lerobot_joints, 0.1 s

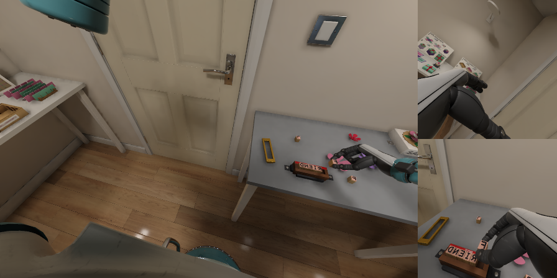R joints 49 71 -60 92 103 -29 15, 528 -335 101, 3 59 -81, 100 -4 0, 7, tips 15 31 124, 16 61 125, 6 45 62. L joints -4 147 32 134 -115 105 28, 451 367 542, 93 35 -10, 35 -94 0, 96, tips 15 12 123, 21 -106 124, 4 -106 125. Torso joints 311. Base. Camera 141 20 562, 62 17 -77, 26 -96 0
{"right_j1.pos": 49.0, "right_j2.pos": 70.9, "right_j3.pos": -59.7, "right_j4.pos": 91.7, "right_j5.pos": 102.7, "right_j6.pos": -28.9, "right_j7.pos": 14.6, "right_grip.pos": 8, "right_thumb_x.pos": 15.3, "right_thumb_y.pos": 30.7, "right_thumb_z.pos": 123.9, "right_index_x.pos": 15.9, "right_index_y.pos": 61.0, "right_index_z.pos": 125.1, "right_middle_x.pos": 6.5, "right_middle_y.pos": 44.9, "right_middle_z.pos": 62.4, "left_j1.pos": -3.6, "left_j2.pos": 146.7, "left_j3.pos": 31.8, "left_j4.pos": 134.3, "left_j5.pos": -115.1, "left_j6.pos": 105.5, "left_j7.pos": 28.1, "left_grip.pos": 100, "left_thumb_x.pos": 15.1, "left_thumb_y.pos": 11.9, "left_thumb_z.pos": 123.1, "left_index_x.pos": 21.2, "left_index_y.pos": -105.6, "left_index_z.pos": 124.3, "left_middle_x.pos": 4.1, "left_middle_y.pos": -106.2, "left_middle_z.pos": 125.3, "t1.pos": 311.2, "forward.pos": 0.0, "left.pos": 0.0, "turn_left.pos": 0.0}

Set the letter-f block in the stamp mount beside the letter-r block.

{"right_j1.pos": 45.7, "right_j2.pos": 67.8, "right_j3.pos": -58.1, "right_j4.pos": 87.2, "right_j5.pos": 107.9, "right_j6.pos": -28.8, "right_j7.pos": 4.4, "right_grip.pos": 0, "right_thumb_x.pos": 16.2, "right_thumb_y.pos": 39.7, "right_thumb_z.pos": 121.5, "right_index_x.pos": 17.2, "right_index_y.pos": 52.6, "right_index_z.pos": 122.1, "right_middle_x.pos": 6.5, "right_middle_y.pos": 45.0, "right_middle_z.pos": 62.3, "left_j1.pos": -3.6, "left_j2.pos": 146.7, "left_j3.pos": 31.8, "left_j4.pos": 134.3, "left_j5.pos": -115.1, "left_j6.pos": 105.5, "left_j7.pos": 28.1, "left_grip.pos": 100, "left_thumb_x.pos": 15.1, "left_thumb_y.pos": 11.9, "left_thumb_z.pos": 123.1, "left_index_x.pos": 21.2, "left_index_y.pos": -105.6, "left_index_z.pos": 124.3, "left_middle_x.pos": 4.1, "left_middle_y.pos": -106.1, "left_middle_z.pos": 125.3, "t1.pos": 311.3, "forward.pos": 0.1, "left.pos": -0.2, "turn_left.pos": 0.0}
